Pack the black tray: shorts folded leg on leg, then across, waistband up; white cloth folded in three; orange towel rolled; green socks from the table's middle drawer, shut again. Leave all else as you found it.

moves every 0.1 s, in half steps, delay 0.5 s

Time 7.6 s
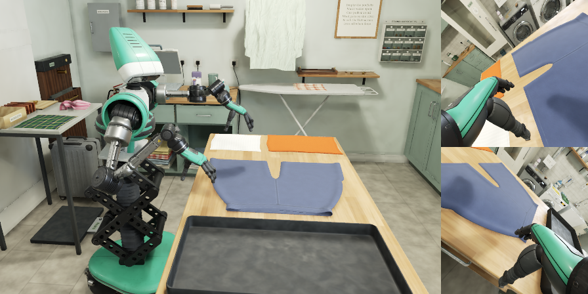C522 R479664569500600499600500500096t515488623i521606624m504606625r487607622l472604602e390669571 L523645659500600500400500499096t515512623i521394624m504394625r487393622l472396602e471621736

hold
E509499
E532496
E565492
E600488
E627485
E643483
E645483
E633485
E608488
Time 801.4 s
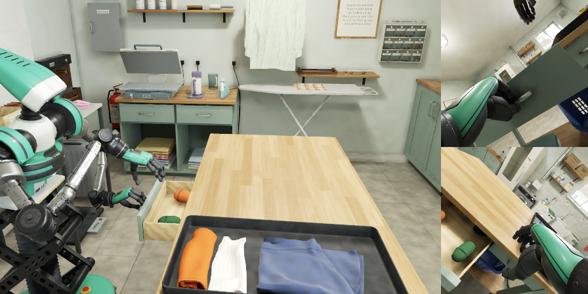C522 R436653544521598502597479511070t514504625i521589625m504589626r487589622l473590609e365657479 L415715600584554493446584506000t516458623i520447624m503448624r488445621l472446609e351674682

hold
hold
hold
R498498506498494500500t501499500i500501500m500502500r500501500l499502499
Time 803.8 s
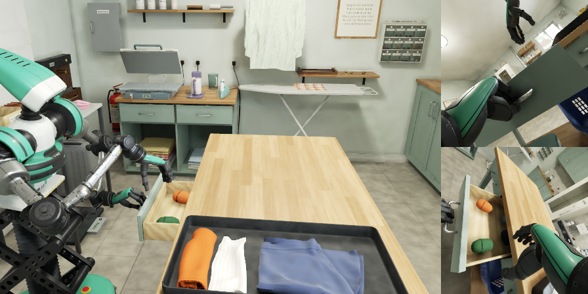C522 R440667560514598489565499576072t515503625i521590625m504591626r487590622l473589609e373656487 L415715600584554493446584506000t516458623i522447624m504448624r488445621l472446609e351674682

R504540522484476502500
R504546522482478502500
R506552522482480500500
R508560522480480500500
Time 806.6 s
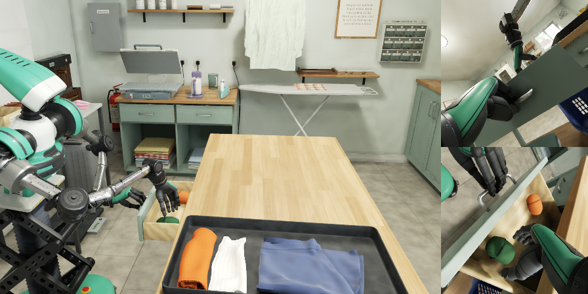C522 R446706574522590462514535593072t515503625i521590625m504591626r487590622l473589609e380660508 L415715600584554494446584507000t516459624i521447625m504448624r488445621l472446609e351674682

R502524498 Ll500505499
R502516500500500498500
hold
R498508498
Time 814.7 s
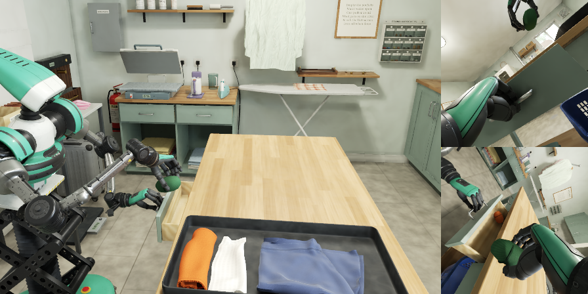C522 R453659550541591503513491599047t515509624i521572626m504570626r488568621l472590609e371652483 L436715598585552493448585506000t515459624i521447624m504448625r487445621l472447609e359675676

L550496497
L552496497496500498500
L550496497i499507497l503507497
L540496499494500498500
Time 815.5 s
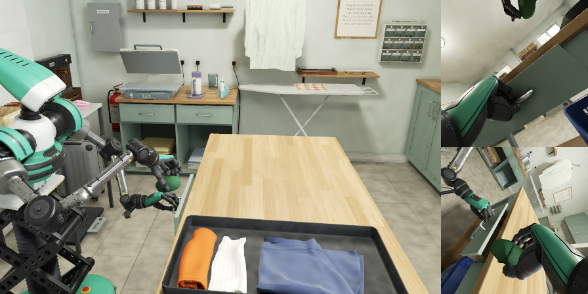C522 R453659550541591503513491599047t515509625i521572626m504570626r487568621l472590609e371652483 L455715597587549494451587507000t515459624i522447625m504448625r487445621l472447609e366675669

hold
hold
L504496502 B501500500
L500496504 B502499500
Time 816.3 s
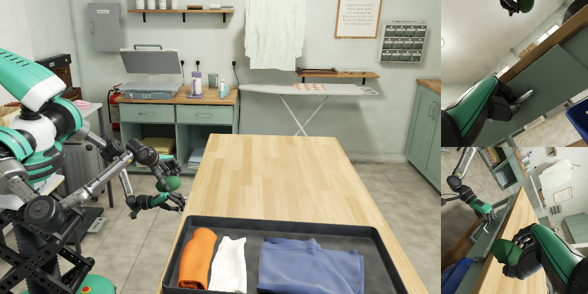C522 R453659550541591503513491599047t515509625i521572626m504570626r487568621l472590609e371652483 L459715596587549493451587506000t515459624i521447625m504448625r487446621l471447609e368675667

L488496512 B508496500
L488496514 B509496500
L486496516 B510495500
L482496516e496492518 B511494500
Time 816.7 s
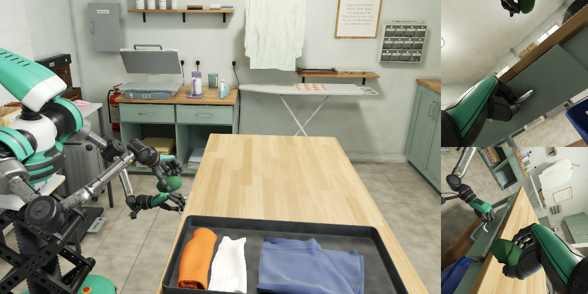C522 R455659549541591503513491599048t515509625i521572626m504570626r487568621l472590609e373652482 L459715596587549493451587506000t515459624i521447625m504448625r487446621l472447609e368675668

L482496516 B512494500
L480496518 B513494501
L478496518 B514494500
L478496520 B514493500
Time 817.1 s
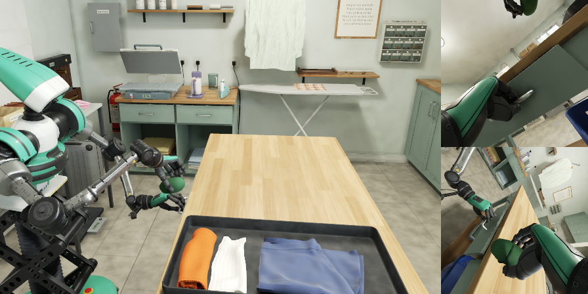C522 R458659547541591503513491599048t515509625i521572626m504570626r487568621l472590609e377652480 L459715596587549493451587506000t515459624i521447625m504448625r487446621l472447609e370675669

L476496522 B515493500
L474496522 B516492501
L474496522 B516492500
L474496522 B516492500
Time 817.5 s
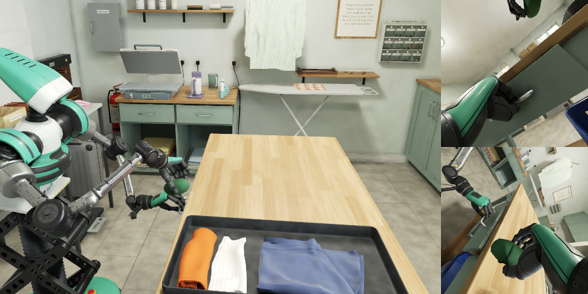C522 R463659544541591503513491599048t515509625i521572626m504570626r487568621l472590609e382653477 L459715596587549493451587506000t515459624i521447625m504448625r487445621l472447609e373673669

L474496522 B516492500
L474496522 B516492500
L474496522 B516492500
L472496522 B517492500
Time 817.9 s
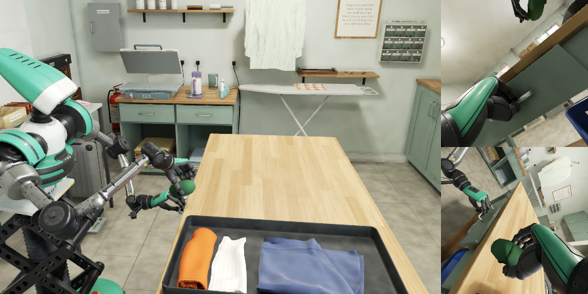C522 R469659541541591503513491599048t515509625i521572626m504570626r487568621l472590609e388652473 L459715596587549493451587506000t515459624i521447625m504448625r487445621l472447609e376672670

L472496522 B517492500
L474496522 B516493500
L476496522e492484516 B515493500
L476496522 B515492500
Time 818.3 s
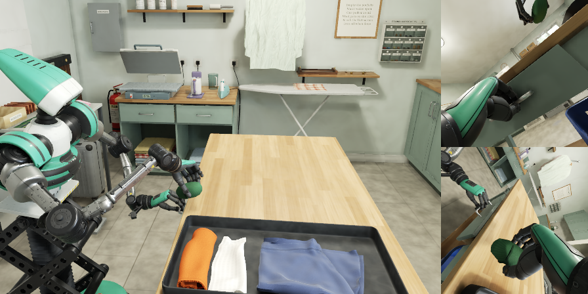C522 R475659537541591503513491599048t515509625i521572626m504570626r487568621l472590609e394653470 L459715596587549493451587506000t515459624i521447625m504448625r487445621l472447609e378670670

L478496522 B515492500
L478496520 B514493501
L480496518 B513494500
L480496518 B512494500
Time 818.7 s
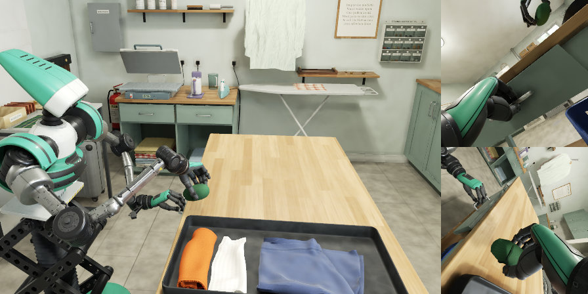C522 R482659533541591503513490599048t515509625i521572626m504570626r487568621l472590609e400652466 L459715596587549493451587506000t515459624i521447625m504448625r487445621l472447609e382668670

L482496518 B512495500
L484496516 B511495501
L486496516 B510495500
L488496516 B509495500
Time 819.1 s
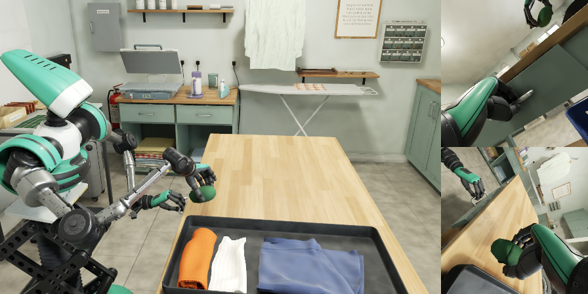C522 R487659530541591503513490599048t515509625i521572626m504570626r487568621l472590609e404652463 L459715596587549494451587506000t515459624i521447625m504448625r487446621l472447609e384666669

L490496514 B508496500
L492496512 B507497500
L494496510 B505498500
L498496508m501500500 B504498500
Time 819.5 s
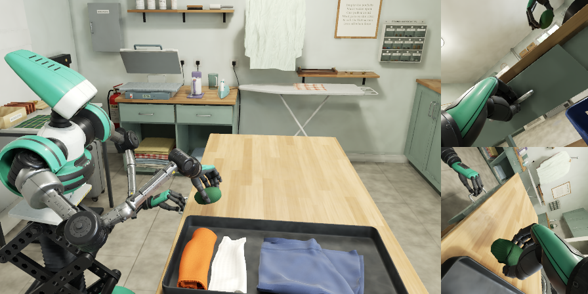C522 R492659527541591503513491599048t515509625i521572626m504570626r487568621l472590609e410652460 L459715596587549493451587506000t515459624i521447625m504448625r487446621l472447609e387664668

L500496508 B503498500
hold
L504496504m499500500
hold
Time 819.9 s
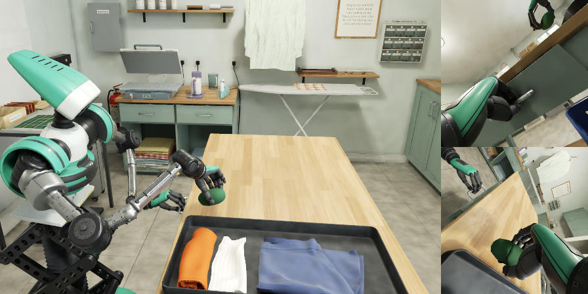C522 R495659525541591503513491599048t515509625i521572626m504570626r487568621l472590609e413652459 L459715596587549493451587506000t515459624i521447625m504448625r487446621l472447609e388663668

hold
hold
R510500492 L500500500500500500500
R522500484 Lm501506496
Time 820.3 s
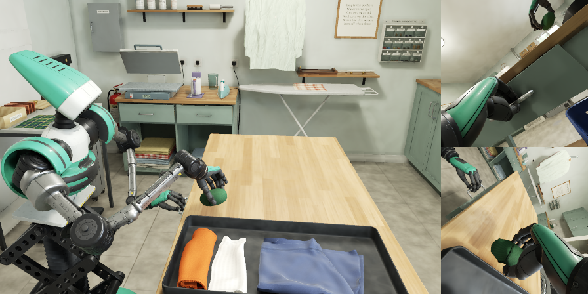C522 R496659525541591503513490599048t515509625i521572626m504570626r487568621l472590609e413652458 L459715596587549494451587506000t515459624i521447625m505448625r487446621l472447609e389663668

R534498477502500498500 Lt502472486
R539498471504500498500
R541500469 Lm500504497
R541500471502498498500
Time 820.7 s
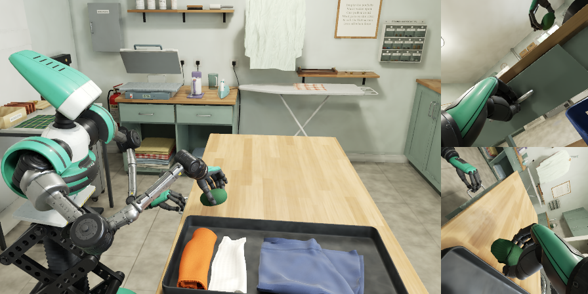C522 R496659524541591503513491599048t515509625i521572626m504570626r487568621l472590609e414652458 L459715596587549494451587507000t515459624i521447625m504448625r487445621l472447609e389663668

R540500473502498498500 Lm500504498
R538500473
R534500475502500498500
R532500475502500498500
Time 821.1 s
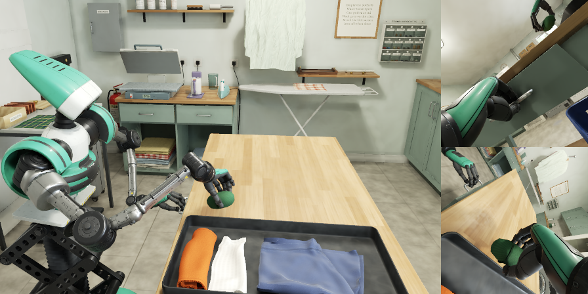C522 R504659519542591505513489599048t515509625i521572626m504570626r487568621l472590609e415651460 L459715596587549494451587508000t515458623i521447625m504449624r487446621l472447609e389663668

R532502477504500498500
R530502479
R528504480502500498500
R526502482502500498500
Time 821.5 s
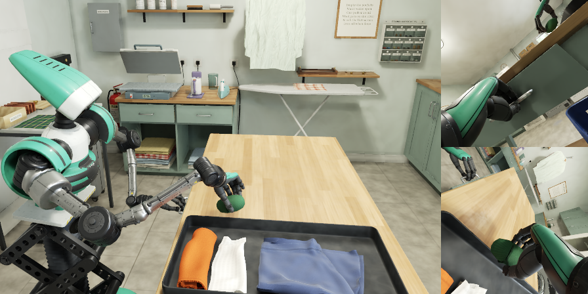C522 R511660514542590507512487599048t515509625i521572626m504570626r487568621l472590609e418649462 L459715596587549494451587508000t515458623i521447625m504449624r487445621l472447609e389663668

R526502482502500498500
R524504482502500498500
R522504484502500498500
R520508486502500498500
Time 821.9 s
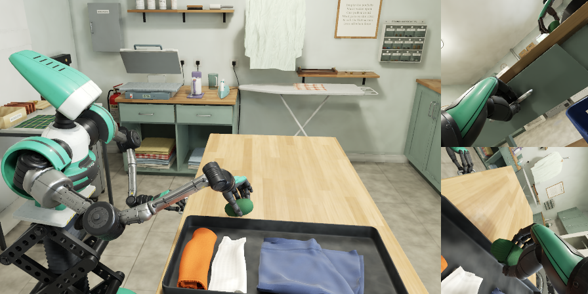C522 R518660509543590509511485598048t515509625i521572626m504570626r487568621l472590609e421646466 L459715596587549494451587508000t515458623i521447625m504449624r487445621l472447609e389663668

R518516488504498498500
R516528488504498498500
R512538490 Lr501504499
R510542494502500500500
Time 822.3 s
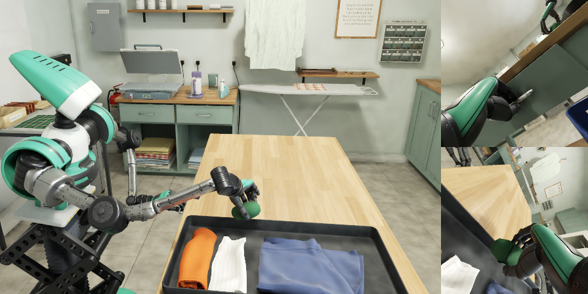C522 R523661505544589511511483598048t515509625i521572626m504570626r487568621l472590609e423643469 L459715596587549494451587508000t515458623i521447625m504449624r487445621l472447609e389663668

R506542496
R504540500502500502500
R502530500
R502520500500500502500
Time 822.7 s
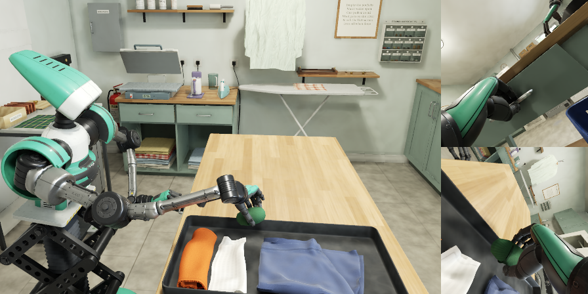C522 R527667503545588514509480598048t515509625i521572626m504570626r487568621l472590609e425642472 L459715596587549494451587508000t515458623i521447625m504449624r487446621l472447609e389663668

R500510500
hold
hold
Lt503472486r501504498
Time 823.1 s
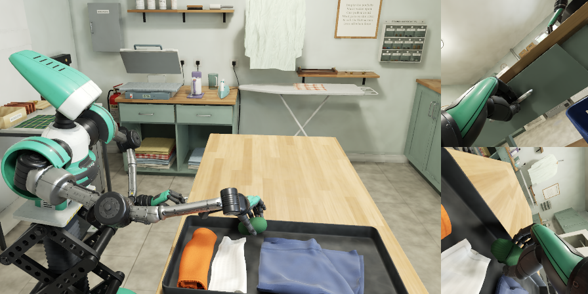C522 R528675503544589515509479597048t515509625i521572626m504570626r487568621l472590609e426643474 L459715596587549494451587508000t515458623i521447625m504449624r488446622l472447609e389663668

hold
hold
R500500500
hold
R500498500 Ll504507497
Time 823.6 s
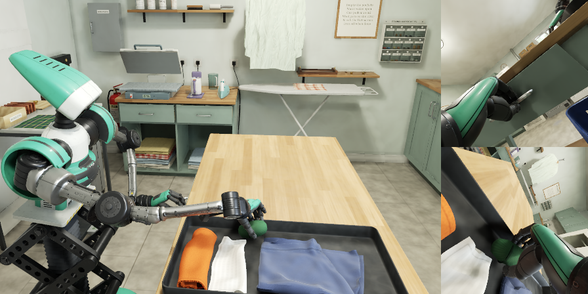C522 R528676503543589515510479597048t515509625i521572626m504570626r487568621l472590609e426643475 L459715596587549494451587508000t515458623i521447625m504449624r488446621l472447609e389663668

hold
R500498500
R500500500t501508500i499496499m500498500 Ll503506498
R500502502t500503500i500499500m500499500
R500504502t500499500i500501500m500501500r500501500
R500502498t500498500r500502500l500501499
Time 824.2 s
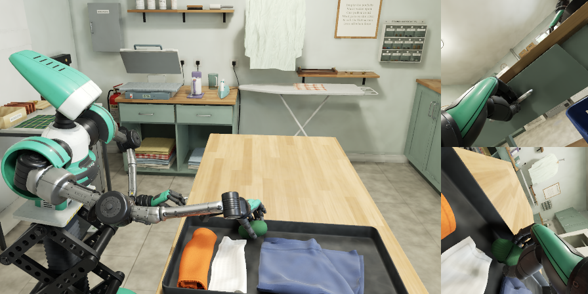C522 R528676502543589515510479597048t515509625i521572626m504570626r487568621l472590609e426643475 L459715596587549494451587508000t515458623i521447625m504449624r488446621l472447609e389663668

R498500496t500498500i500502500m500502500r500503500l500502499
R498496494t500498500i500502500m500502500r500503500l500504499 Lm500503498
R498496494t500495500i500507500m500507500r500507500l500507498
R498496492t500495499i500511499m500513499r500513500l499507497
R498498494t500497499r500513500
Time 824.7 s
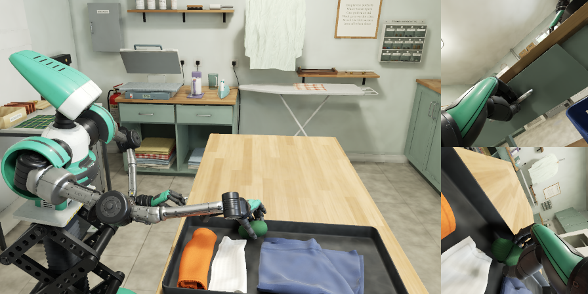C522 R528677503543589515510479597051t515507625i521574626m504572626r487569621l472590609e426643476 L459715596587549494451587507000t515458623i521447625m504449624r488446622l472447609e389663668

Rt500501500r500509500l500501500
Rt499503500i500501500r500504500l500501500
R500498500t500504500l500499500 Lt503473486
Rt500504500l500497501
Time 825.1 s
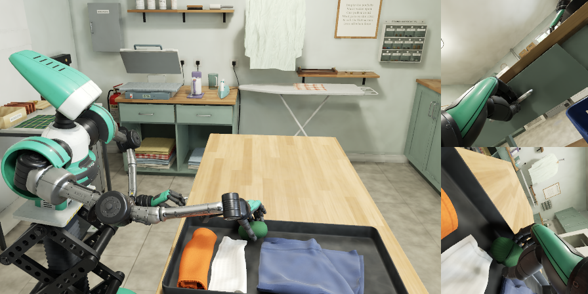C522 R528677501543589515510479597060t515503625i521579626m504577626r487575621l473594607e426643475 L459715596587549494451587507000t515458623i521447625m504449624r488446622l472447609e389663668

Rt500503500l500497501
Rl499500500
R500496500t500498500i500503500m500503500r500504500l499503499 Lr500504498
R498482500t500495500i500506500m500506500r500506500l499505498
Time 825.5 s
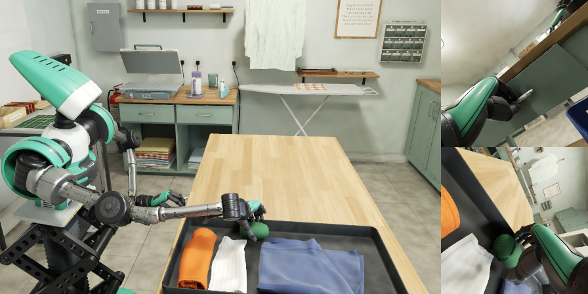C522 R528676501543589515510479597068t515503624i521586625m504586625r487586621l472595607e426643475 L459715596587549494451587507000t515458623i521447625m504449624r488446622l472447609e389663668

R496464502i500505500 Lt502473487
R492446502r500503500
R488440502
R484448502502504502500
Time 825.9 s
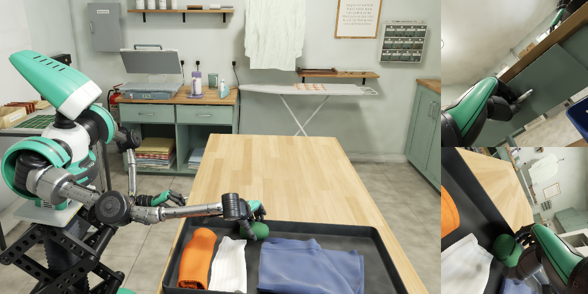C522 R528676501543589515510479597065t515507624i521587625m504587625r487587621l473588609e426643475 L459715596587549494451587508000t516458623i521447625m504449624r488446622l472447609e389663668

R480462504502508504500e485506470
R476470504504512504500
R472472508504512506500
R466474509504512506500
